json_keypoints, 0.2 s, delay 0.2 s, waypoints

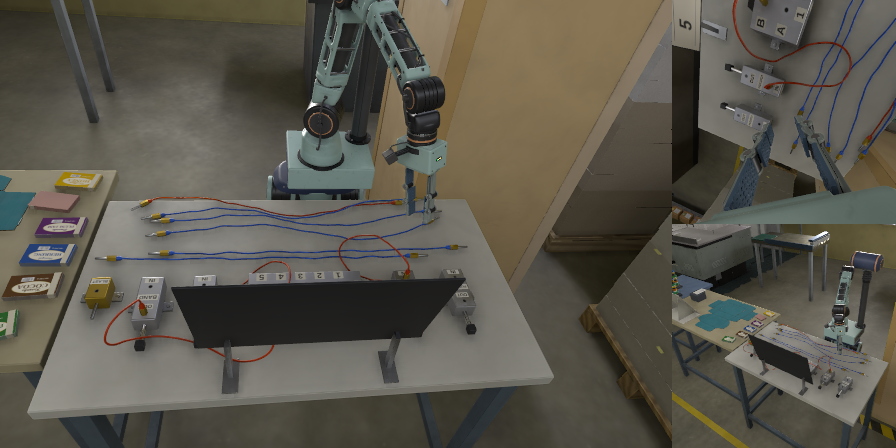R 433 193 1129, 15 15 -98, -80 -57 -21, 40. Base. Camera 1202 -153 1809, -72 14 -68, 11 99 9
{"arm": {"points": [415.7, 174.9, 1246.1, 457.4, 209.9, 1135.1, 409.6, 176.1, 1122.6]}, "base": [0.0, 0.0, 0.000]}

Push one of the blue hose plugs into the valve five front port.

{"arm": {"points": [410.6, 146.6, 1220.6, 452.6, 205.4, 1117.2, 383.4, 173.9, 1100.5]}, "base": [-0.3, -0.4, 0.000]}
